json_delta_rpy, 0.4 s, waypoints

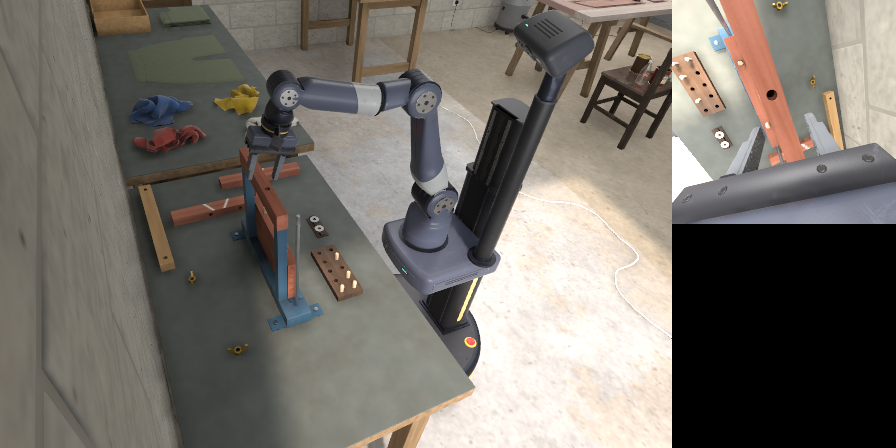R 581 -46 1121, 25 -3 -97, 97 -1 25, 55. Base. Camera 841 846 1789, -35 -66 -67, -91 41 7

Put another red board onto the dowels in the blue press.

{"arm": {"position": {"x": 3.4, "y": -0.8, "z": -18.1}, "rotation": {"roll": 1.9, "pitch": 14.0, "yaw": 1.2}}, "base": {"forward": 0.1, "left": -0.1, "turn_left": 0.0}}
